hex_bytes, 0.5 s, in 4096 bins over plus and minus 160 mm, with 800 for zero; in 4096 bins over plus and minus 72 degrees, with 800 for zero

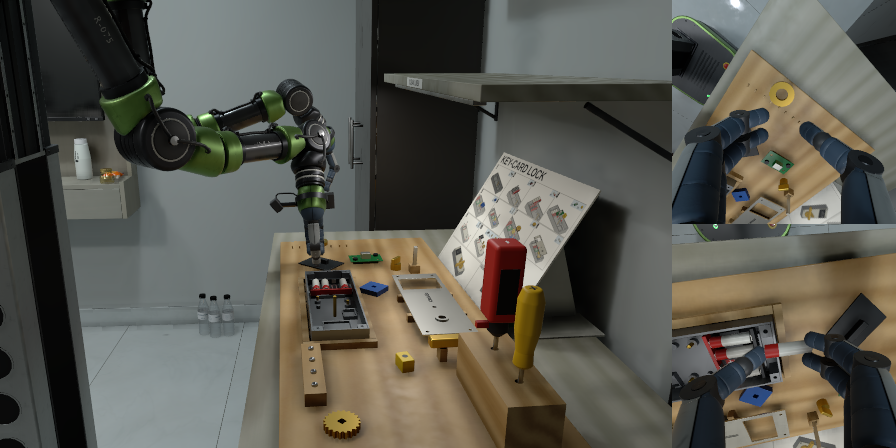R -44 384 1136, 5 99 12, -6 -12 99, 36, tips 0 -26 145, 12 29 147, -12 26 146. L -45 298 1415, -1 100 0, 79 1 62, 31, tips 0 25 146, 12 -23 147, -12 -23 147. Base. Camera 465, 0 27 96, 100 0 0

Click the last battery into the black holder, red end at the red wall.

8027F48A683684A806D44800800800800800800800800800800800800800800800C0F800800800800800800800800800800800800
